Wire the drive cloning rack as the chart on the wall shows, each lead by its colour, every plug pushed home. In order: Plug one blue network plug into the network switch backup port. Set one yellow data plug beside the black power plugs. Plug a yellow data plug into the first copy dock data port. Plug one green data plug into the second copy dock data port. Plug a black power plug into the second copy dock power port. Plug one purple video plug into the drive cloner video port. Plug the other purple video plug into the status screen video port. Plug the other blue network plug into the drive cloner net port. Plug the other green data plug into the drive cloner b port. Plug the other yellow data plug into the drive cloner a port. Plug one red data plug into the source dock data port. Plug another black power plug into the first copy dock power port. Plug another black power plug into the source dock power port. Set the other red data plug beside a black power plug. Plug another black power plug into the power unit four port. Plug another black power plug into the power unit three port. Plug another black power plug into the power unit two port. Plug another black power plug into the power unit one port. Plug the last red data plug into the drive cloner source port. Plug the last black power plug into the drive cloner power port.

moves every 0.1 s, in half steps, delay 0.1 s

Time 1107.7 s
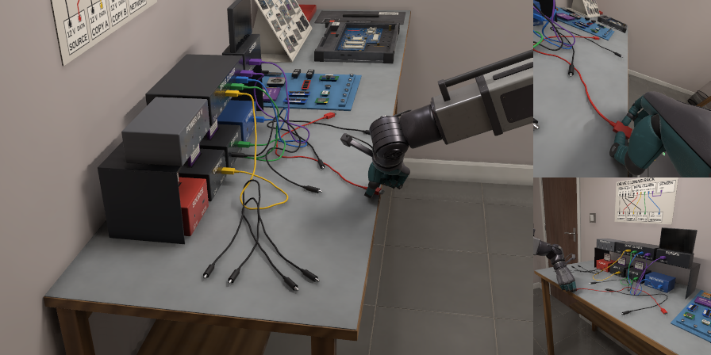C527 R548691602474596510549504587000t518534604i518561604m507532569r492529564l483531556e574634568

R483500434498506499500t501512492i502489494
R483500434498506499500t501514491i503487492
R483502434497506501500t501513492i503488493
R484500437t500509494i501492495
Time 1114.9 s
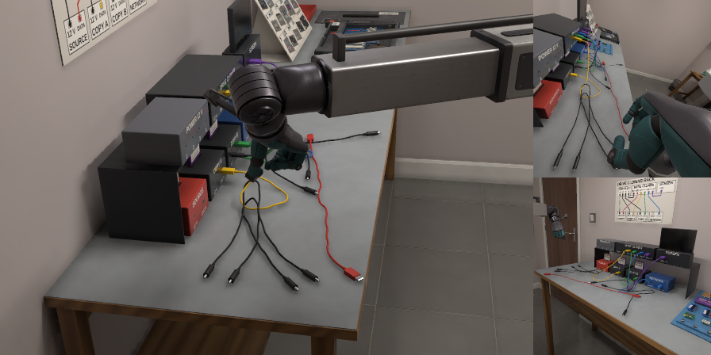C527 R490636522475596513561505579009t518528604i518568605m507536586r491531578l482532570e512588500

hold
R501502503500494500500
R504506502500490500500
R507508504500484500500
R511510506500476500500
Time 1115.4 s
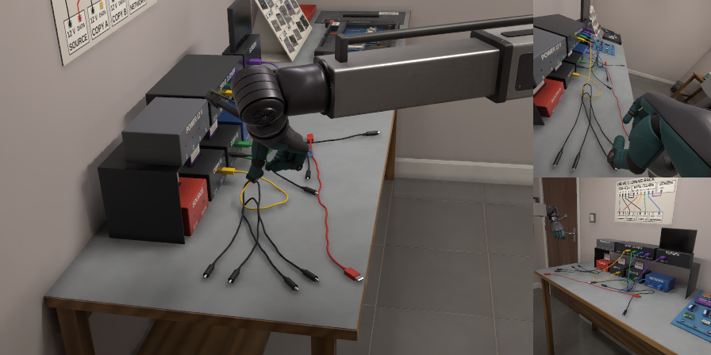C527 R490637522474596512558505581009t518528604i518568605m507536586r491531578l482532570e514589500

R513512505501470503500
R515516506501466503500
R517518507501462503500
R517518507499462502500
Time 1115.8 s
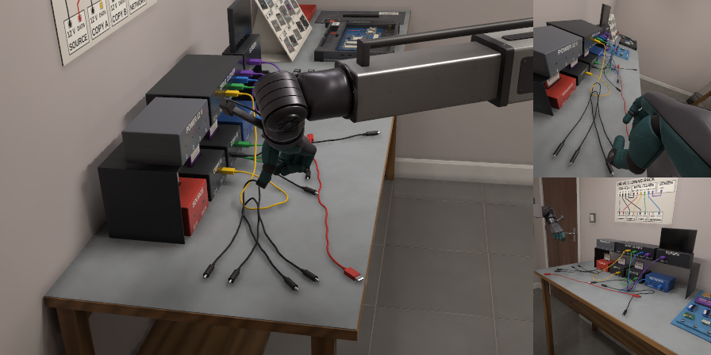C527 R493640523471596507540505592009t518528604i518568605m507536586r491531578l482532570e523591501

R518518505500462500500
R515518506502460501500
R515518506501460503500
R517518507499462502500
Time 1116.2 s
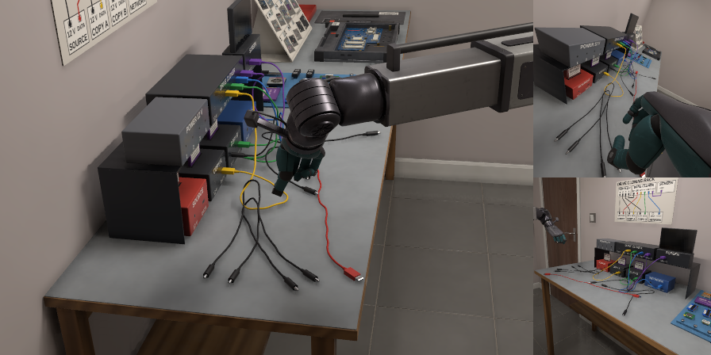C527 R496644523470595499512504599009t518528604i518568605m507536586r491531578l482532570e535595504

R517518507499462502500
R517518507499460502500
R515518506499460502500
R515518506499462502500
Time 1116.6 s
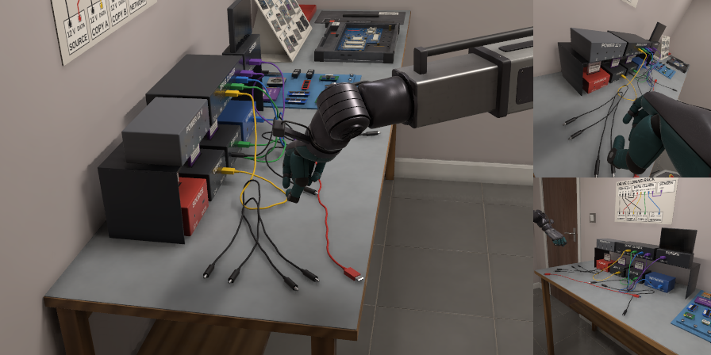C527 R500648524470595491483505598009t518528604i518568605m507536586r491531578l482532570e546598510

R515520506499462502500
R517520507499460502500
R517518507499460502500
R515518506499460502500
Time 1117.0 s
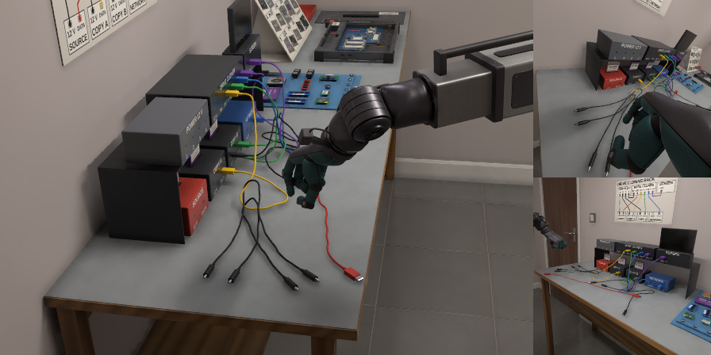C527 R503652524474595482456504590009t518528604i518568605m507536586r491531578l482532570e556602517

R515518506499462502500
R515518506499462502500
R515518506499460502500
R515518506497460501500
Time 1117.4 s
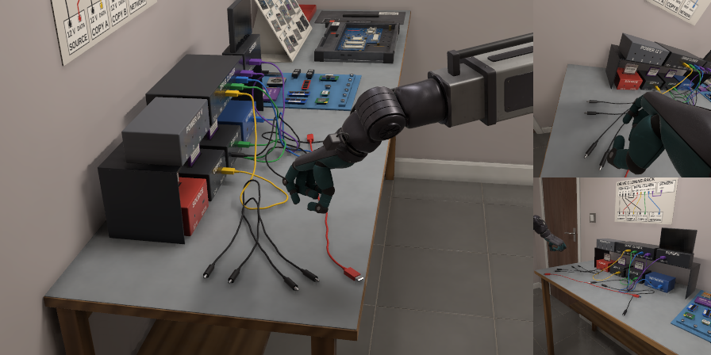C527 R507656524479595475432504573009t518528604i518568605m507536586r491531578l482532570e563605525

R515518506497460501500
R512518507497462501500
R509518505499460502500
R507518504499460502500
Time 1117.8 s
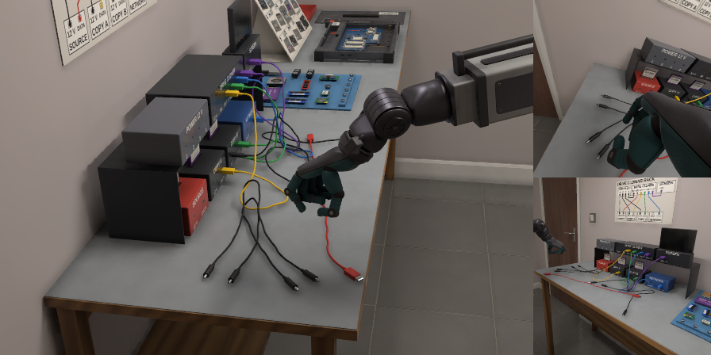C527 R510660525486594469414504551009t518528604i518568605m507536586r491531578l482532570e567608533

R509518505498460499500
R513518505498460499500
R518518505497460501500
R521518507497460501500
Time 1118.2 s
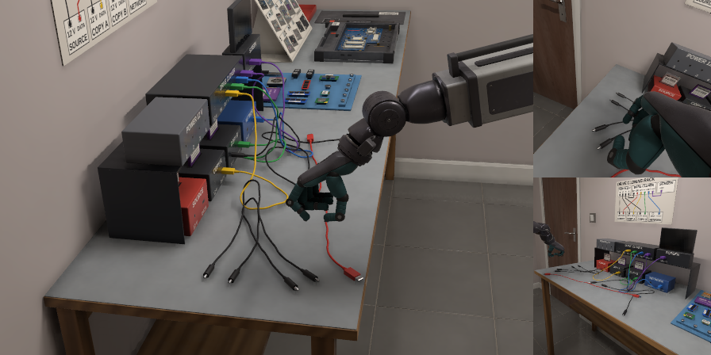C527 R513664525496594466403504524009t518528604i518568605m507536586r491531578l482532570e567611541

R520518506498460499500
R518518505498460499500
R516518504498460499500
R515518506498460499500
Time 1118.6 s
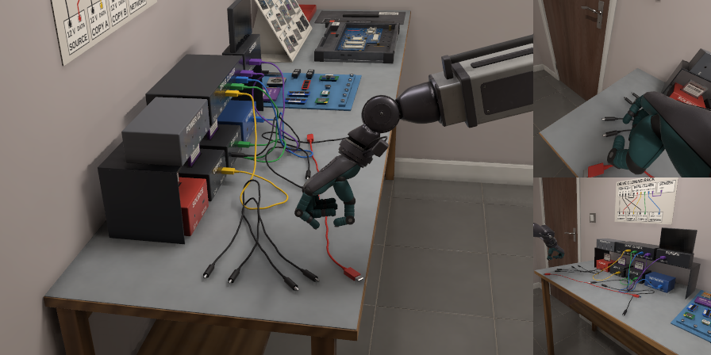C527 R517668526505594466400504495009t518528604i518568605m507536586r491531578l482532570e566615548

R515518506498460499500
R515518506498460499500
R516520504500460500500
R514520503498460499500
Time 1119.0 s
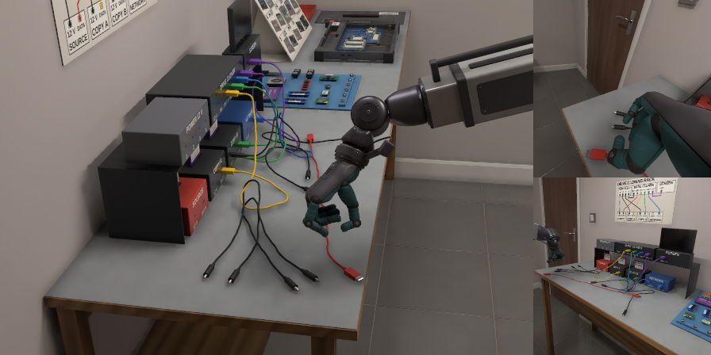C527 R521672526515593468406504467009t518528604i518568605m507536586r491531578l482532570e562618554

R514518503498460499500
R513518505498460499500
R515518506499462497500
R513518505499464497500
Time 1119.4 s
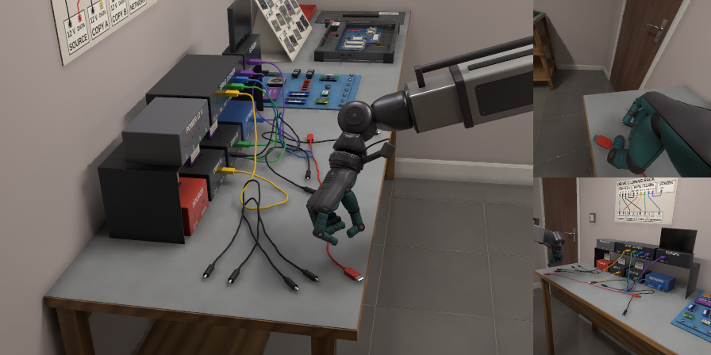C527 R525676527524593473420504441009t518528604i518568605m507536586r491531578l482532570e557622558

R512520504499466497500
R510524503498472499500
R507532504500482500500
R503534504
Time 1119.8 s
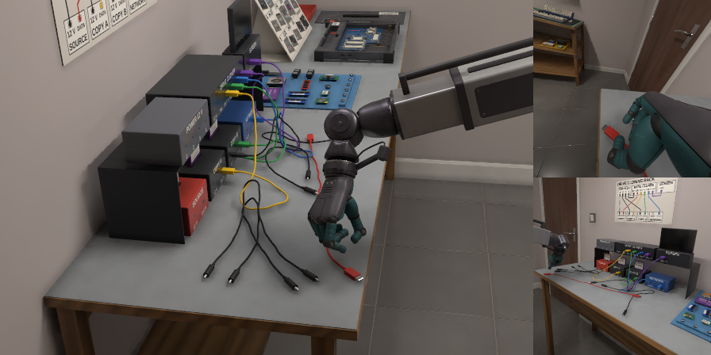C527 R528680527531593479436504423009t518528604i518568605m507536586r491531578l482532570e551626559

R499522502501498498500
R499508502
hold
R501500503
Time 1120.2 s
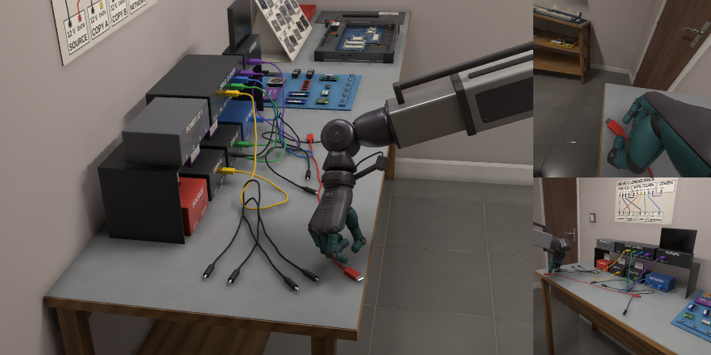C527 R528685528532593481439505421009t518528604i518568605m507536586r491531578l482532570e550630559

hold
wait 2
R500500500498504499500t500497500i500502500
R499502497496508498500
R499504497495512497500
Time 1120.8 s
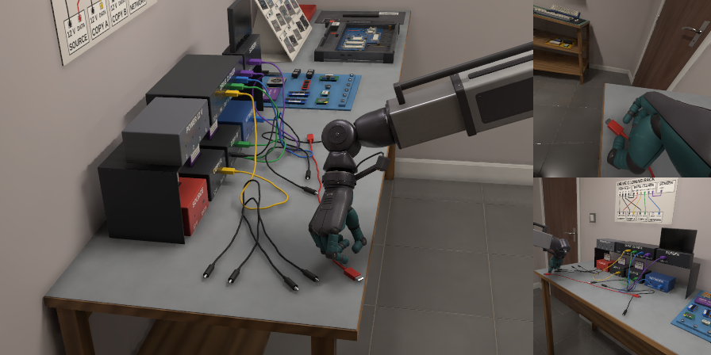C527 R528685527532593480438505422010t518527604i518569605m507536586r491531578l482532570e550631559

R497504496496514495500
R497504496496516495500
R499506497496516495500
R499506497495514497500
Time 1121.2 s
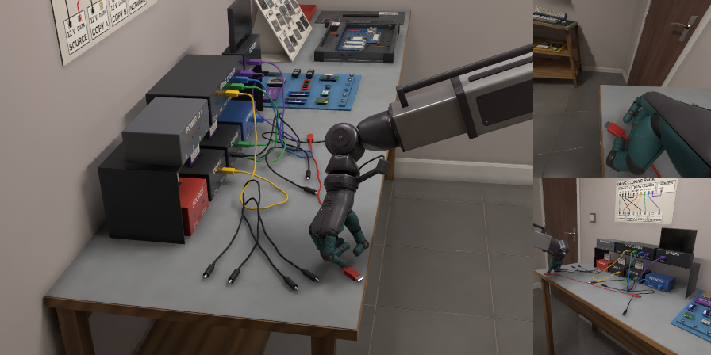C527 R528686526532591474430504429012t518525604i518570605m507536586r491531578l482532570e552632559

R500504496495514497500i499500500
R500504496496514495500
R499506497496516495500
R499512497496514495500
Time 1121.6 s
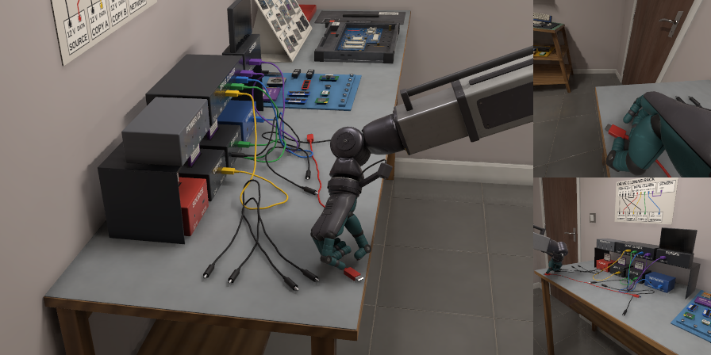C527 R528687524532589467423504436012t518525604i517570605m507536586r491531578l482532570e554634559

R499520497495512497500
R498526499496508498500
R499526502
hold
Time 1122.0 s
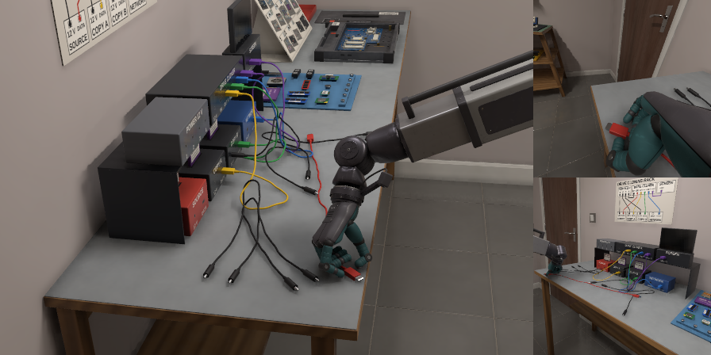C527 R528692524531587463418504442012t518525604i517570605m507536586r491531578l482532570e556638559

R501508503
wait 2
Rt500503500i500499501
R501504503t500505500i500497501
hold
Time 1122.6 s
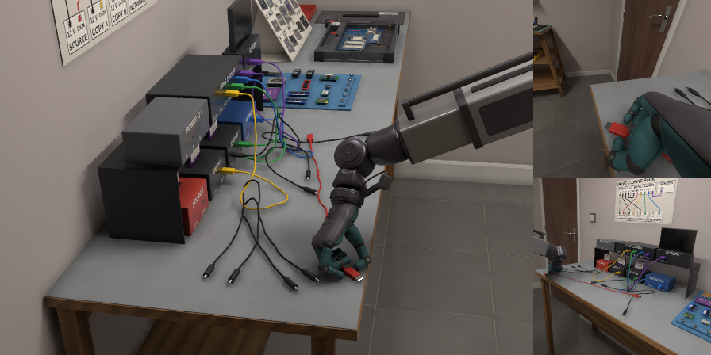C527 R527692523531587462418504442011t518526604i518569604m507536586r491531578l482532570e556639559

Rt500504500i500497501
R503506504i500496501
R503508504t500502500
Rt500502500i500496500
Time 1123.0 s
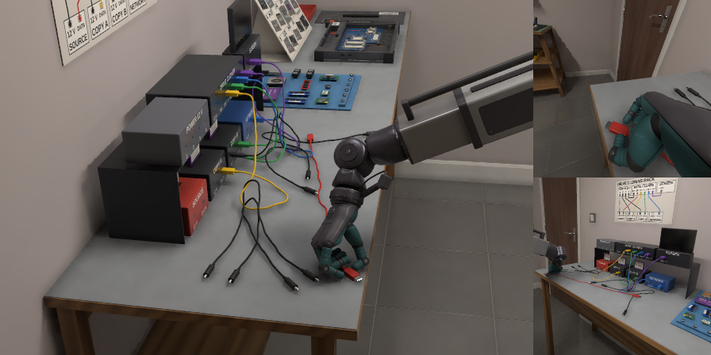C527 R527692523531587462418504442006t518531604i518568604m507536586r491531578l482532570e555639559

Rt500502500i500496500
Rt500502500
Rt500502500
Rt500502500
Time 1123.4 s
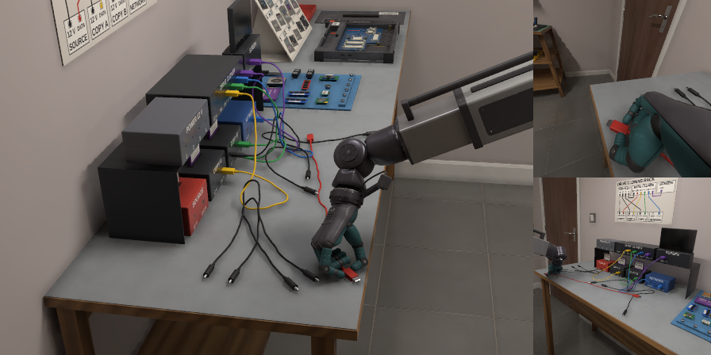C527 R527692523531587462418504442003t518533604i518566604m507536586r491531578l482532570e555639559

Rt500502500i500496501
R503504504t500502500
hold
Rt500501498i500497499
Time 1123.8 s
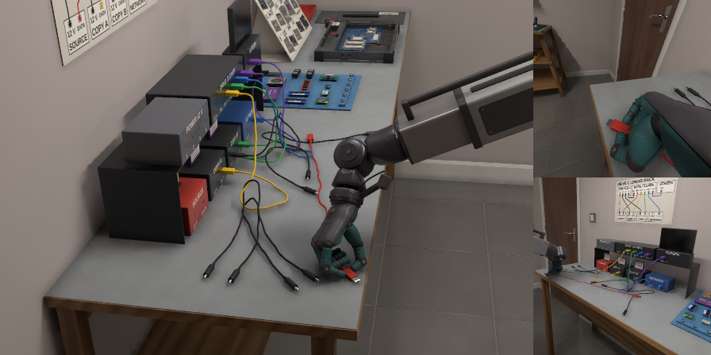C527 R527692523531587462418504442001t517535605i518565605m507536586r491531578l482532570e555639559

Rt501509494i501489494m500499496r500499497l501500498
Rt502516490i503483490m500498496r500499496l501499496
Rt503517490i504483490m500498496l502499496
R502494501t502518489i503483490m500498496r500499496l502499496
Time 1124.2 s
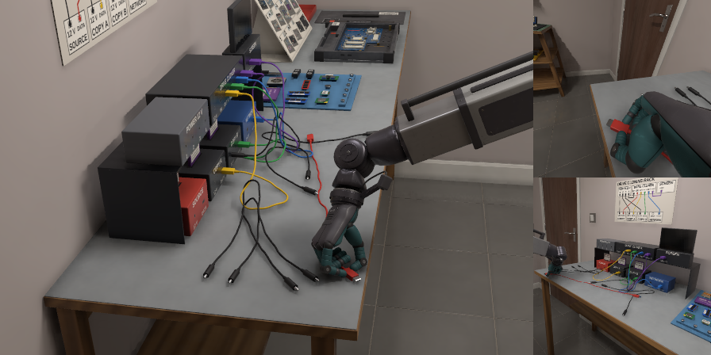C527 R527692524531587463418504442000t517536603i520562603m507535583r491530576l482532567e555639559

R502480501i502484491m500498496r500499496l502500496
R501466503500506500500t503517490i503486493m500499496r500499496l501499496
R501458503500514500500t502512493i501490495m500499496r500499496l501499496
R501454503500524500500t502508495i500493497m500499496r500499496l500499496
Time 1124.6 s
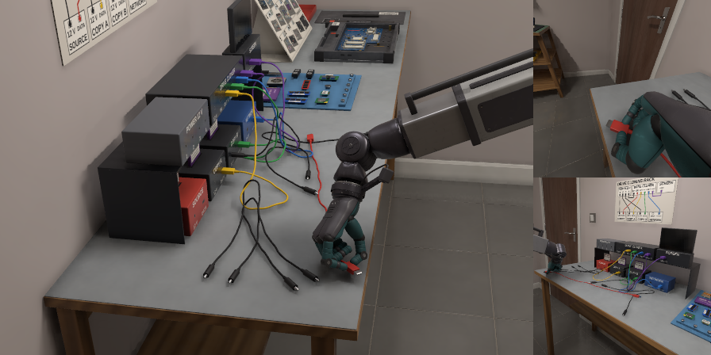C527 R528689524530587462418504444000t517536604i519562603m507533579r491529572l484531562e556636559

R501454503500532500500i501493497m500499496r500499496
R498454504500536500500t502509494i502492496m500499496r500499496
R496458507500538500500t502511494i502490495m500499496r500500496l500501499
R491468518500538500500t502513492i502488493m500500497l500501499
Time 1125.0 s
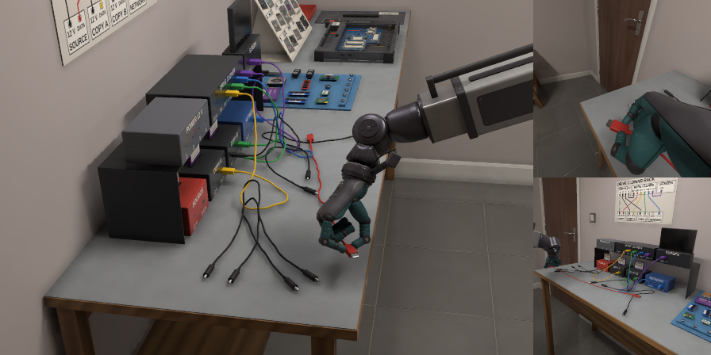C527 R527679524522588457407505462000t517536604i518563604m507532574r492528568l484530558e564627557

R483480527500538500500t502515491i502486492m500500497r500500497
R475490534500538500500t502517490i503485491m500501498r500500497
R469496540500540500500t503519488i504483490
R467500544500540500500
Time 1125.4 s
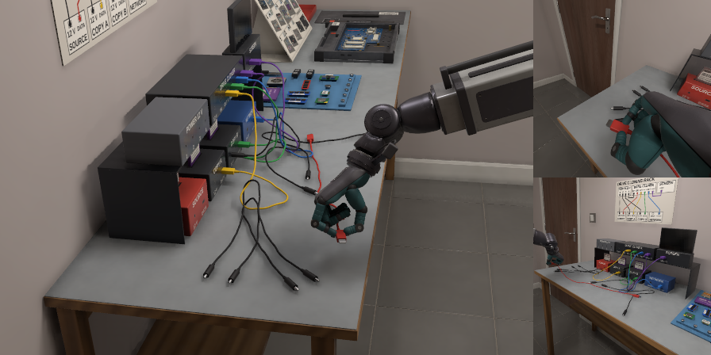C527 R523674529508588452400505493000t517536604i519562604m507532570r492528566l483531557e570623556

R467502544500540500500t503520488i502483489r500501498
R470502543500538500500
R473500542500538500500
R475500541500540500500
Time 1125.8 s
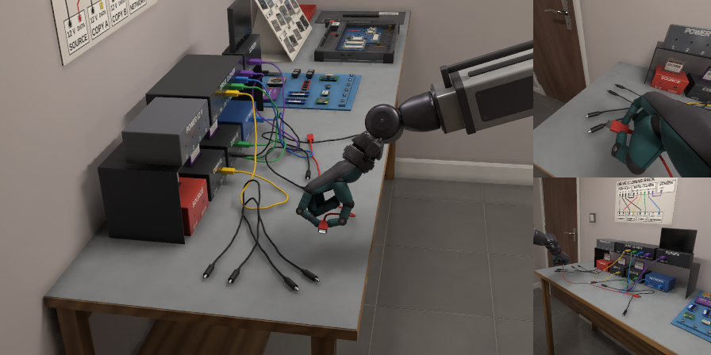C527 R516674538494587451402505521000t517536604i520562604m507532570r492529565l483531557e570623557

R477500542502540501500
R475502541502540501500
R473502542500540500500
R473502542500540500500
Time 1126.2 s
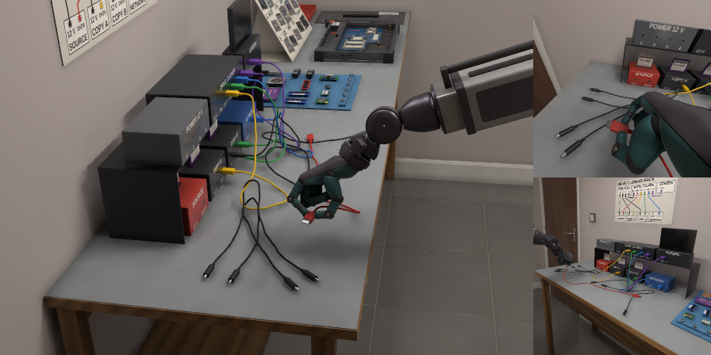C527 R511674545482587454411505545000t517536604i520562604m507532570r492529565l483531557e570622557

R472500544501540498500
R470500543503540499500
R470500543502540501500
R471502541500540500500
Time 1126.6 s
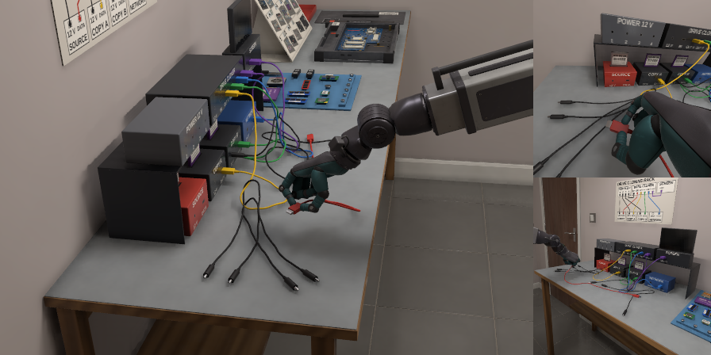C527 R504673555468587462430505571000t517536604i520562604m507532570r492529565l483531557e566622555

R470502543501540498500t505520487i502483489r500500498
R470500543501540498500
R470500543500540500500
R473500542500540500500
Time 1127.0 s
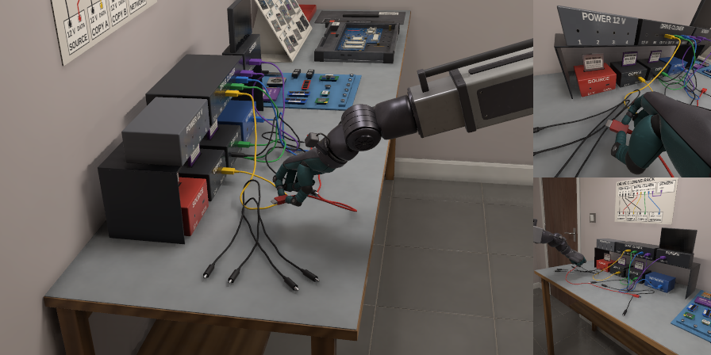C527 R497673564459587472452506588000t517536604i519562604m507532570r492529565l483531557e559623554

R472500544501540498500
R470502543501540498500
R468502542500540500500
R460508540500540500500
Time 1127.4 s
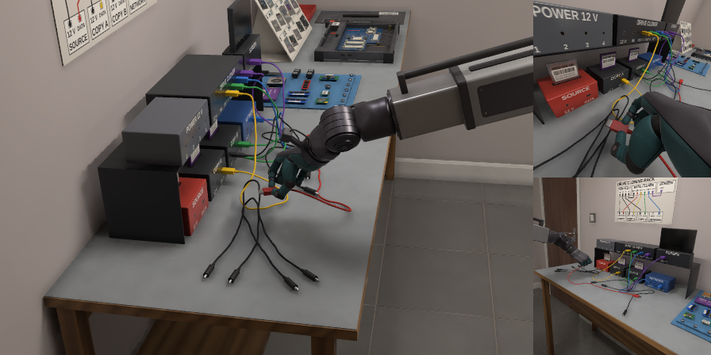C527 R491673572452586484479507598000t518536604i519562604m507532570r492529565l483531557e549623553

R448518538501540498500
R433534532501538498500
R420544525500536500500
R422544519500530500500
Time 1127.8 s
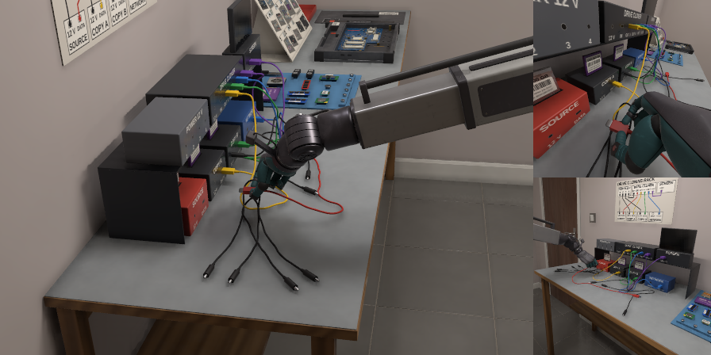C527 R479678580450587497507507599000t518536604i519562604m507532570r492529565l483531557e532627553

R430536517500522500500
R445524514500514500500
R459514512
R475506509t503518488i502485491m500500499
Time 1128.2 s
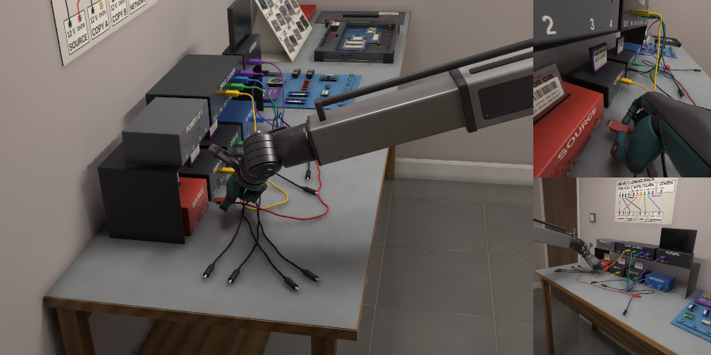C527 R465685583450587505522507597000t518536604i519562604m507532570r492529565l483531557e512634552

Rt503514492i501490495r500500498l500500499
Rt503510494i500493497
Rl501500500
R499500502
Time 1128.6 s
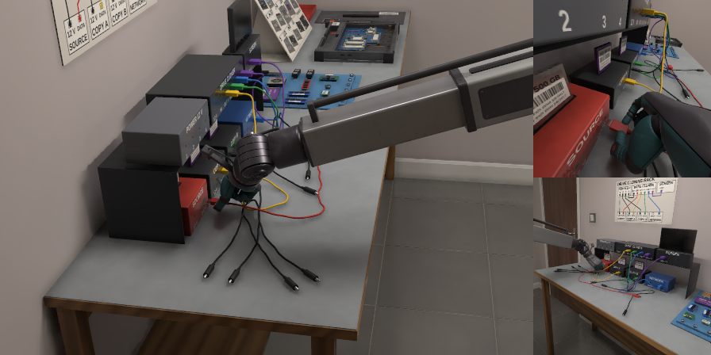C527 R463686584450587505521507597000t518536604i519562604m507532570r492528564l483531556e509635553

Rt501510494
hold
hold
R498498499501494498500
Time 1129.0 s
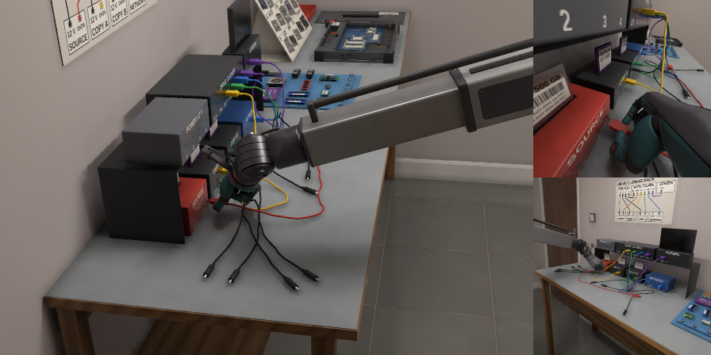C527 R463686584450586505521507597000t519536604i518563604m507532569r492528563l483531556e509635553

R496498500502486496500
R494496499501482494500
R496496500501484494500
R493498501
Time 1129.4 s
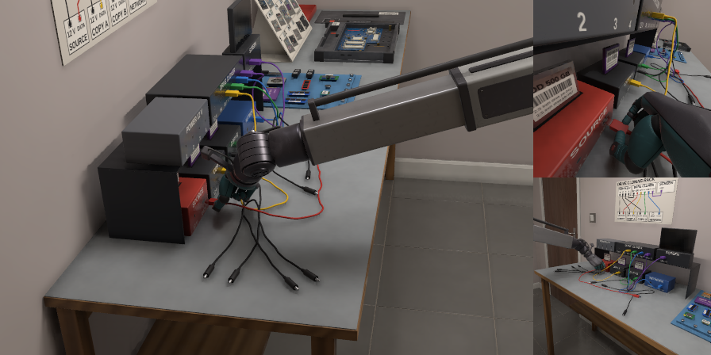C527 R462686583452588502514506599000t519536604i518563604m507532569r492528563l483531556e509635554

R492500502500496500500
R491500504
R491500504
Rt501511494i502491495l500500501
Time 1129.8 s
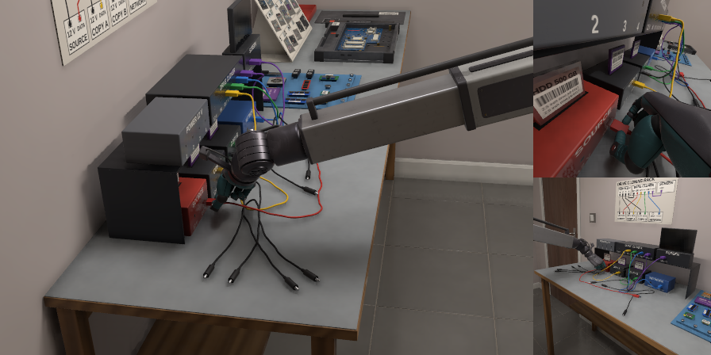C527 R460685583453588500509505599000t519536604i518563604m507532569r492528563l483531556e509634554

R495500502t501513493i502489494
Rt502515492i503487493
Rt502516491i503485492
Rt502518489i503484490l501500501
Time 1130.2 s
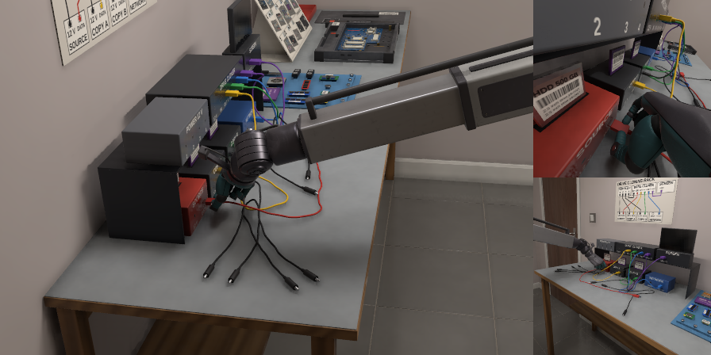C527 R460685583453588500510505599000t518536604i519563604m507532569r492528563l483531556e508634555

Rt502519487i502482488
hold
hold
R496502500495500502500i503482489
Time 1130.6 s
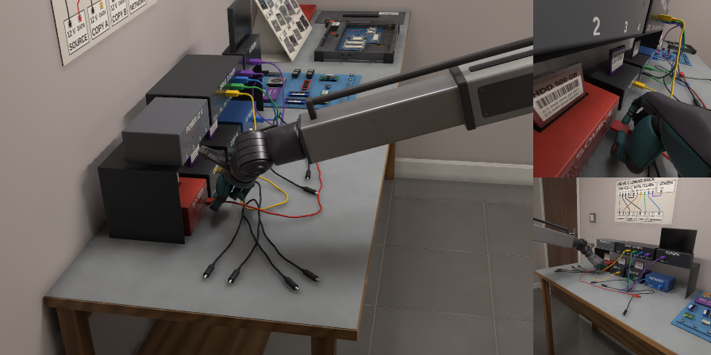C527 R460685583453588500510505599000t518536604i519562604m507532569r492528564l483531556e508634555

R494502499490500501500
R491502500491500500500
R487502502
R485502503
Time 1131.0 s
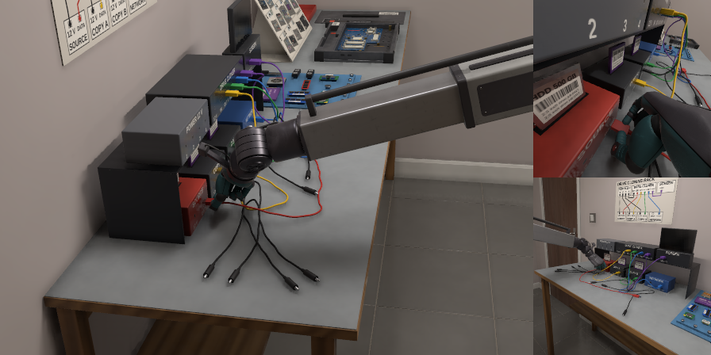C527 R460685583452588496510510599000t518536604i518562603m507532569r492528564l483531556e508633556

R483502502
R481502501
R479504500
R479504500
